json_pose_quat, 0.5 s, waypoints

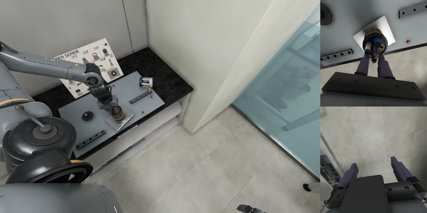R 455 -300 837, 0 0 -100, 0 -100 0, 94. L 190 521 940, 0 0 -100, 91 -42 0, 27. Base. Head 55 59. Camera 199 55 1622, 29 42 -86, 82 -58 0
{"right": {"position": [0.455, -0.300, 0.837], "rotation": [0.000, -1.000, 0.000, 0.000], "gripper": 0.094}, "left": {"position": [0.190, 0.521, 0.940], "rotation": [0.001, 0.841, 0.540, 0.000], "gripper": 0.027}, "base": [0.000, 0.000, 0.000], "head": [0.954, 1.037]}

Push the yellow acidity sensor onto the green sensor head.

{"left": {"position": [0.191, 0.521, 0.966], "rotation": [0.001, 0.841, 0.541, 0.000]}}
